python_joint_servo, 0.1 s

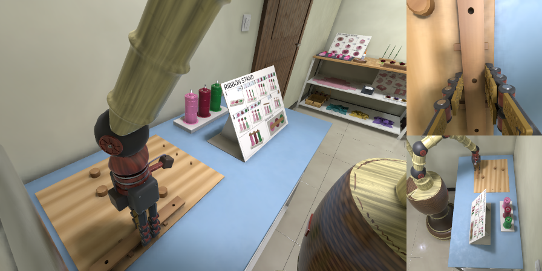R joints -28 27 39 83 0 30 -57, 535 265 809, -1 0 -100, -99 10 1, 31. Torso joints 243. Base. Camera 288 416 1262, 44 -70 -55, -83 -56 5
arm.servo_j([-0.482, 0.466, 0.688, 1.457, 0.003, 0.532, -0.987])
arm.gripper.move(0.031)
torso.move(0.243)
base.move(0.000, 0.000, 0.000)

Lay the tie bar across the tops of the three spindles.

arm.servo_j([-0.482, 0.458, 0.686, 1.461, 0.003, 0.539, -0.986])
arm.gripper.move(0.022)
